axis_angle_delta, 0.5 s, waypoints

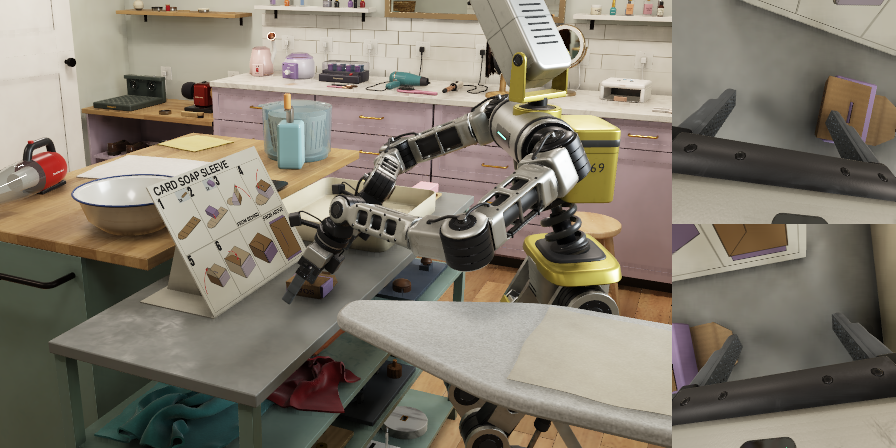R 471 -87 36, 45 -22 -86, -40 -92 2, 110. L 558 154 50, 47 -19 -86, -39 -92 -2, 110. Base. Camera 537 1694 702, -3 -95 -32, -100 3 0

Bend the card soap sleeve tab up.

right position: 0.7 0.8 -0.9; rotation: -0.38 0.48 0.79 0.1
left position: 0.0 0.0 -0.4; rotation: 0.98 0.18 -0.03 0.7; gripper: 11.0
base: 0.0 0.0 0.0
